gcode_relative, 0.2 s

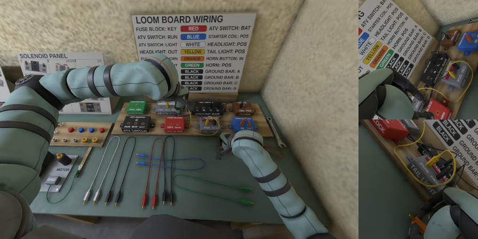R 468 -69 7, 0 0 -100, 95 31 0, 2, tips 15 28 90, 15 47 91, 5 38 53. L 452 101 212, 1 0 -100, -98 17 -1, 12, tips 12 -21 105, 13 -56 105, 5 -37 63. Base. Head 14 43. Camera 119 20 545, 64 18 -74, 24 -97 -2

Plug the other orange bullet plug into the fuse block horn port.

T1 G91 G1 X0.0 Y0.1 Z4.5 A0.0 B0.0 C0.0 S0.0
